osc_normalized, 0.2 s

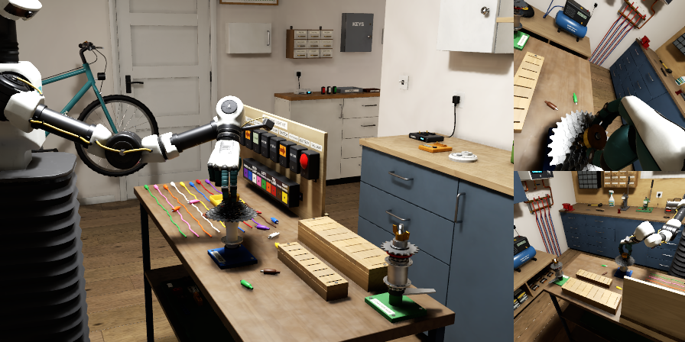R 575 -414 176, 0 0 -100, -33 -94 0, 34, tips 14 21 124, 24 70 125, 7 71 125, -10 43 56, -22 42 51. Base. Camera 328 -1698 581, 23 94 -25, 97 -24 1

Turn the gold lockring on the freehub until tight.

[0.001, 0.004, 0.002, 0.006, -0.007, 0.075, 0.21, -0.006, -0.072, 0.012, 0.006, 0.045, 0.006, -0.001, 0.044, 0.006, 0.000, 0.000, 0.000, 0.000, 0.000, 0.000, 0.000, 0.000, 0.000]
